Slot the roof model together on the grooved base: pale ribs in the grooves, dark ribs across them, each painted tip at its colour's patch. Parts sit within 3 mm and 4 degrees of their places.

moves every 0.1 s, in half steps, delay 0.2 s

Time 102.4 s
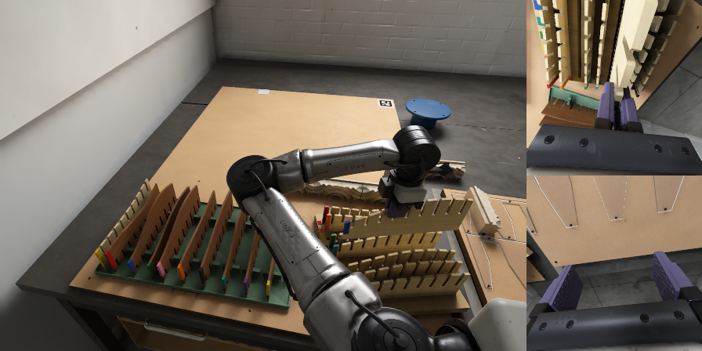C540 R700637341500600500598500481094e746607275 L575632373505600500506500400006e494606369

hold
L499514502
L499540502
L498562499
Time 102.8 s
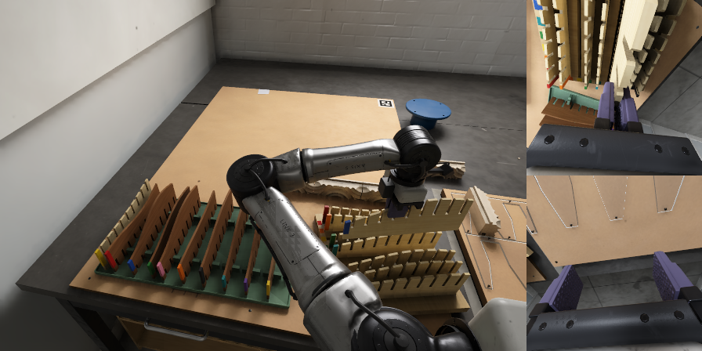C540 R700637341500600500598500481094e746607275 L575632373505600500506500400006e494605369

L499574497
L500580500
L499582502
L500572500
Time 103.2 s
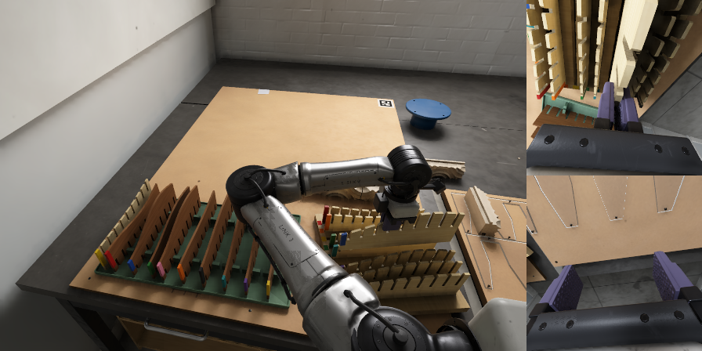C540 R700637341500600500598500481094e746607275 L575646373505600500506500400006e493612368

L500558500
L500542500
L499528502
L497518501501500498500
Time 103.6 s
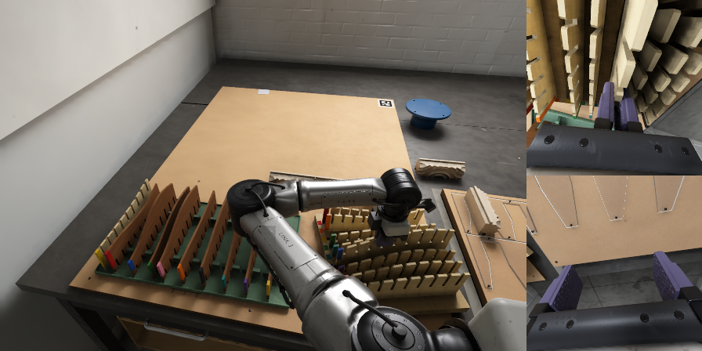C540 R700637341500600500598500481094e746607275 L575660373504600500506500400006e492620367

L496510500
L494508499
L496506500
L497508501500500504500
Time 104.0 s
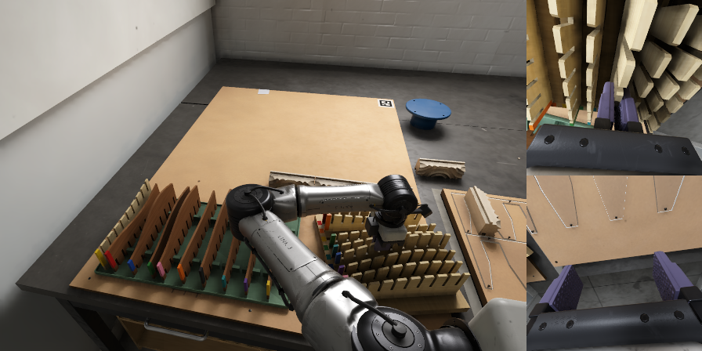C540 R700637341500600500598500481094e746607275 L575664373505600501506500400006e491623366

L502512501499500509500
L502516501499500509500
L502516501499500506500
L500512500
